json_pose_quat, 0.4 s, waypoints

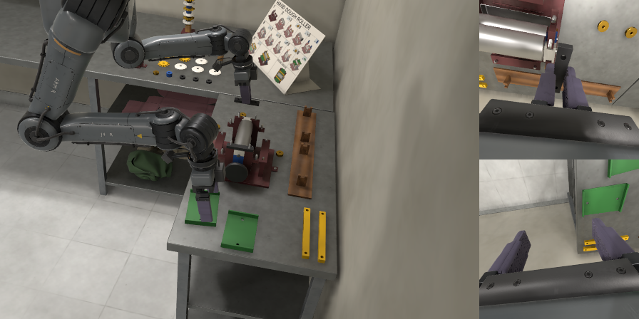R 283 -321 252, 17 -4 -98, 21 98 0, 94. L 450 241 206, 20 -6 -98, 27 96 0, 17. Base. Camera 177 -1174 1084, 15 77 -62, 99 -11 10
{"right": {"position": [0.283, -0.321, 0.252], "rotation": [0.087, 0.104, 0.991, -0.009], "gripper": 0.094}, "left": {"position": [0.450, 0.241, 0.206], "rotation": [0.104, 0.136, 0.985, -0.015], "gripper": 0.017}, "base": [0.000, 0.000, 0.000]}

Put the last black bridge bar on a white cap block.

{"left": {"position": [0.455, 0.217, 0.191], "rotation": [0.104, 0.127, 0.986, -0.014], "gripper": 0.000}}
